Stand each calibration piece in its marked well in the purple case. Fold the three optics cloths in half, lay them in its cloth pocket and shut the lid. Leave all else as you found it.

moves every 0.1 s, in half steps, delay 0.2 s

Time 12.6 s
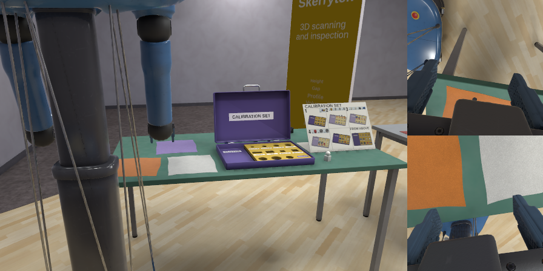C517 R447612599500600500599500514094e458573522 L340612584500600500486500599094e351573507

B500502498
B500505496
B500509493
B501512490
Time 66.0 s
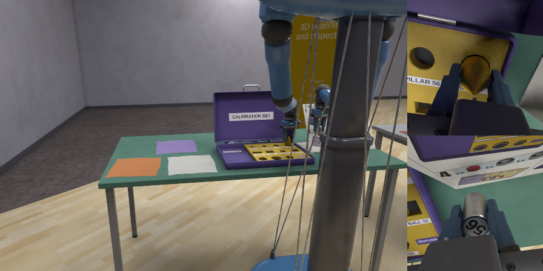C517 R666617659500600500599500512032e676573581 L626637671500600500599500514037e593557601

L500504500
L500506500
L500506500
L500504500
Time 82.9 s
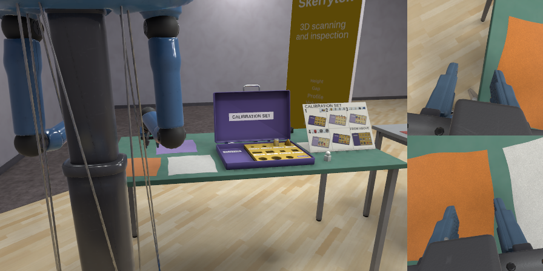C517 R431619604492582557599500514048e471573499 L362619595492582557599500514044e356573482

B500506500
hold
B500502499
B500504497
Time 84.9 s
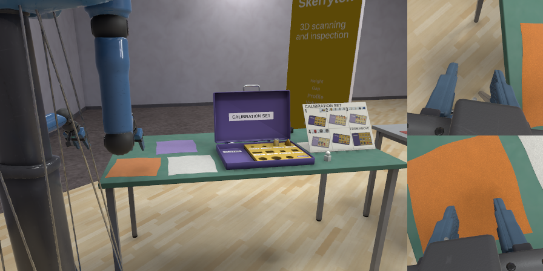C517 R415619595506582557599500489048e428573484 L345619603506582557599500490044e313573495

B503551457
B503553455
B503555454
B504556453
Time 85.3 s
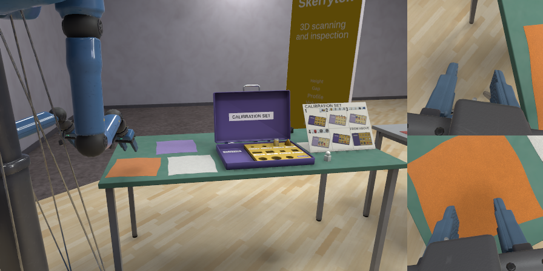C517 R407619593514582556597500476048e406573480 L339619609514582556597500477044e293573506

B504557451
B504559450
B504560450
B505560449
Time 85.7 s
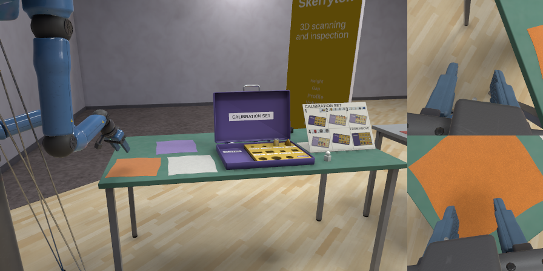C517 R398619590522582553592500462048e381573480 L333619617522582553593500462044e273573522

B505561448
B505562448
B504563447
B504562447
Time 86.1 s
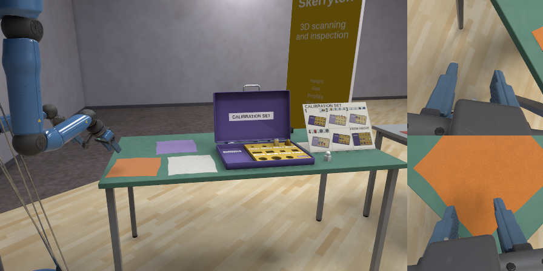C517 R388619590530582549585500448048e354573483 L328619627530582549585500448044e254573542

B504562447
B505562448
B505562448
B504561448
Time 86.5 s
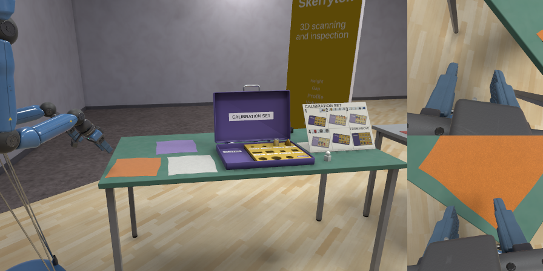C517 R378619591538582543575500434048e326573491 L325619637538582544576500435044e237573565

B504561448
B504560450
B504559451
B504557452
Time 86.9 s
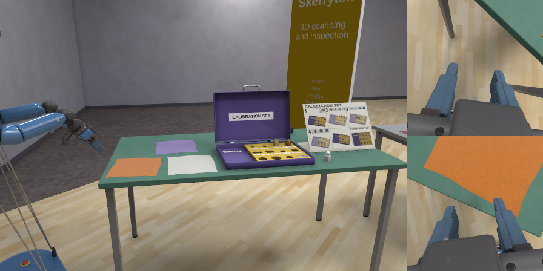C517 R368619594544582537564500423048e301573504 L324619648544582537564500423044e225573591

B504556452
B504555453
B503553455
B503551457
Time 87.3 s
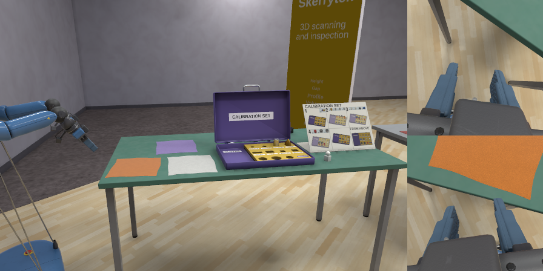C517 R360619598549582530552500414048e280573519 L324619658549582530552500415044e218573617

B503549459
B503547461
B503544462
B502542464
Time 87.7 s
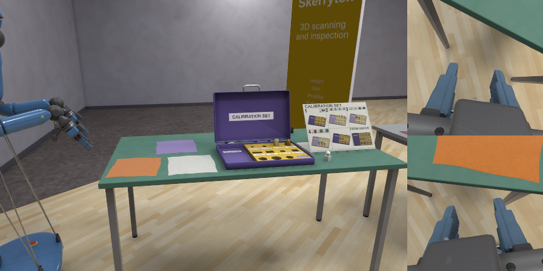C517 R353619602553582523540500408048e263573535 L325619666553582523540500408044e215573641

B502540466
B502538469
B502535471
B501532473
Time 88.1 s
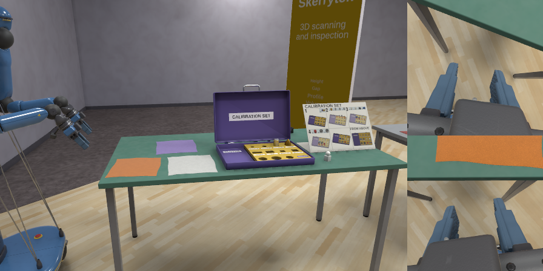C517 R348619606555582517530500404048e250573550 L327619673555582517530500405044e215573660

B501529475
B501526478
B501523481
B501520483
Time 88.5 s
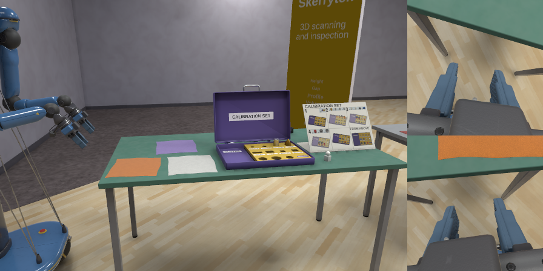C517 R344619610556582512522500402048e242573562 L329619679556582512522500402044e216573675

B501517485
B501513488
B500510491
B500507494
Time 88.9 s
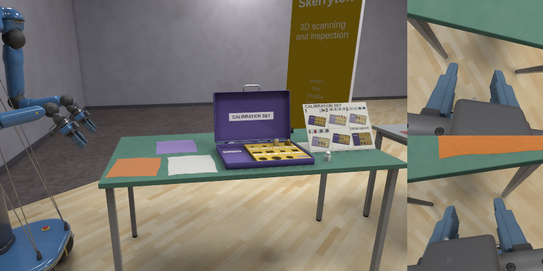C517 R342619612557582510517500401048e238573570 L330619681557582510517500401044e218573685

B500504497
B500502499
B500503498
B500505496
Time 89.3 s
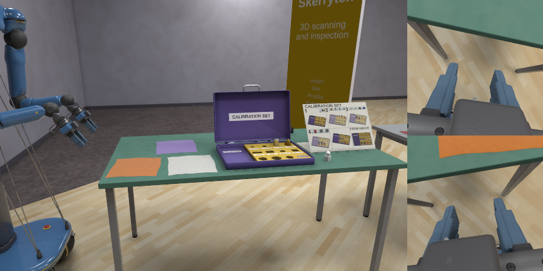C517 R341619613557582509515500401048e236573573 L331619682557582509515500401044e218573688

B500509493
B500512490
B500515488
B499518485
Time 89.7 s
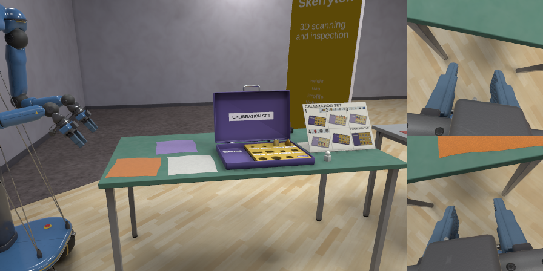C517 R341619613557582508513500401048e235573575 L331619683557582508514500401044e219573690

B499521482
B500523480
B500526478
B500530476
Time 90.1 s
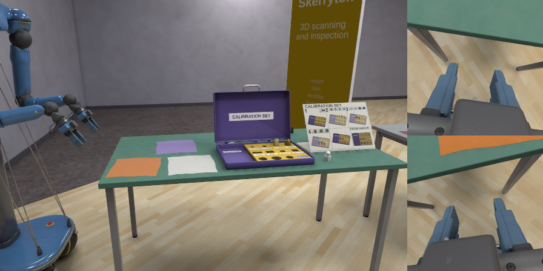C517 R338619616557582505509500400048e231573583 L332619686557582505509500400044e220573698

B500532474
B500534471
B500537469
B500540467
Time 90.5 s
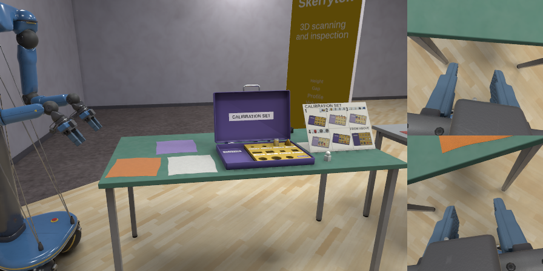C517 R335619620557582500501500400048e226573595 L335619690557582501501500400044e224573711

B500542465
B500544463
B501546461
B501548460
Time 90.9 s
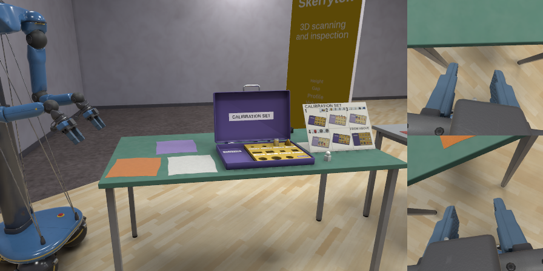C517 R331619626557582494490500400048e220573612 L338619696557582495491500400044e229573727

B501550458
B500551457
B500553456
B501555454
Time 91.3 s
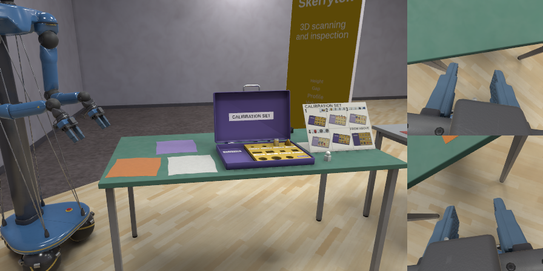C517 R327619634556582487478500403048e215573633 L343619702556582487478500402044e239573747

B501556453
B501557452
B501558451
B501559451
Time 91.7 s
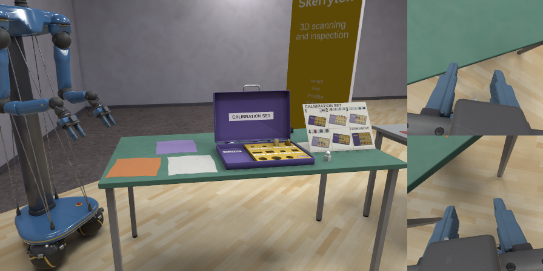C517 R324619643554582479464500407048e213573658 L349619708554582479464500407044e253573767

B501560450
B501560449
B501560449
B501561449
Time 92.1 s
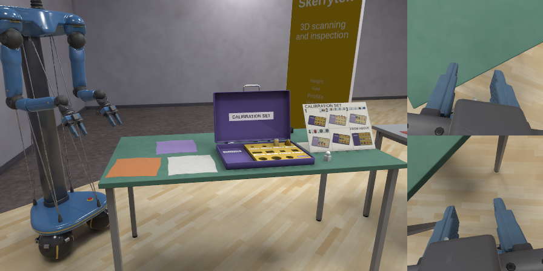C517 R322619654550582471450500414048e215573685 L357619714550582471450500413044e271573787

B502561449
B502561449
B501561449
B501560450
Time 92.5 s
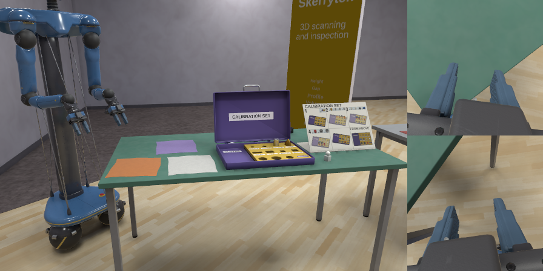C517 R322619664545582464437500423048e221573713 L366619718545582464437500422044e292573804

B501560450
B501559450
B501558451
B501557452
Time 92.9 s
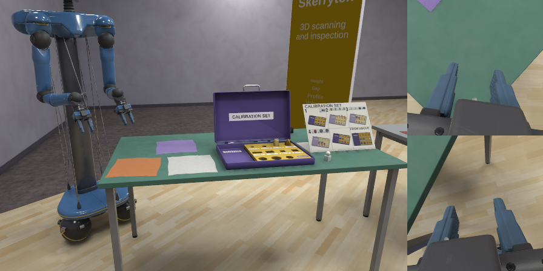C517 R323619675538582457425500434048e231573739 L376619721538582457426500433044e316573817

B501556453
B501555454
B500554455
B500552457
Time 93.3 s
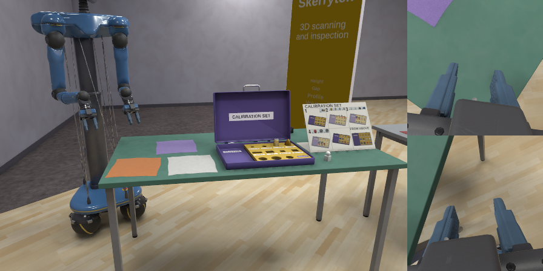C517 R326619684531582452416500445048e245573761 L385619723531582452416500445044e341573826

B501550458
B501548460
B500546461
B500544463
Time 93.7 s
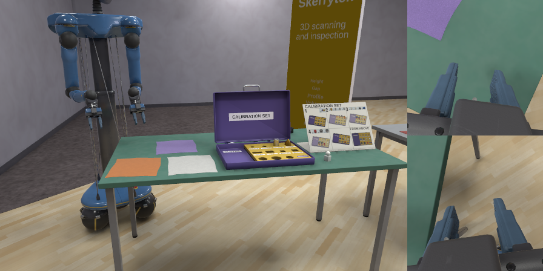C517 R330619693525582448410500457048e260573780 L393619723525582448410500457044e364573832

B500542465
B500540467
B500538468
B500535470
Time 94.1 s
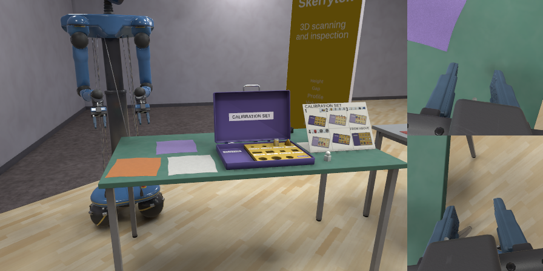C517 R334619699519582446405500468048e274573794 L400619722519582446406500467044e384573833

B500532473
B500529476
B500527478
B500524479
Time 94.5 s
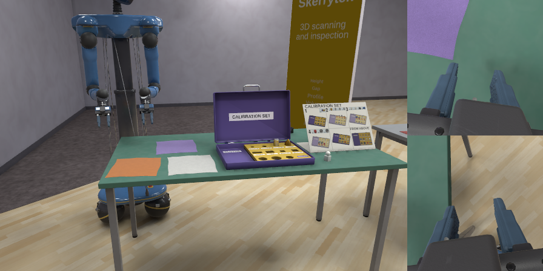C517 R338619704514582444403500476048e287573805 L406619721514582444403500476044e400573833

B500521482
B499518485
B499516487
B500512490
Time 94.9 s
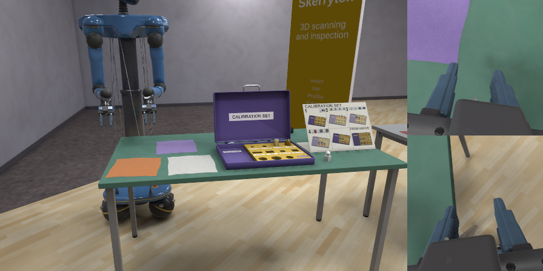C517 R340619707510582443402500482048e297573811 L409619719510582443402500482044e411573832

B500509492
B500506495
hold
B500502499
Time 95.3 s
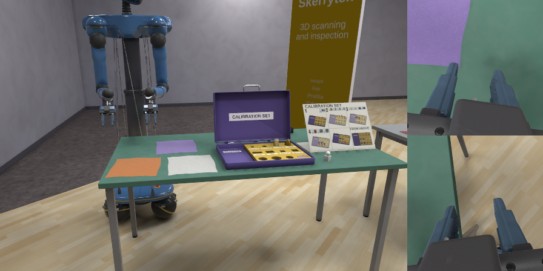C517 R342619708508582443401500485048e302573814 L411619719509582443401500485044e416573831

B500504500
B500508500
B500512500
B500517500
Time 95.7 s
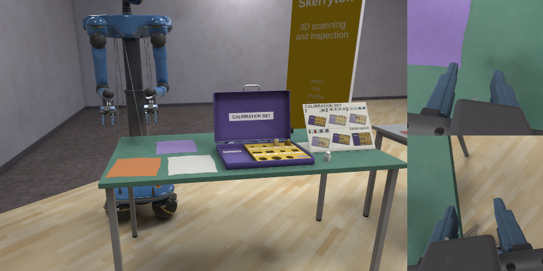C517 R342619708509582443401500485048e303573814 L412619719509582443401500485044e418573831

B501521500
B501524500
B500527500
B500531500
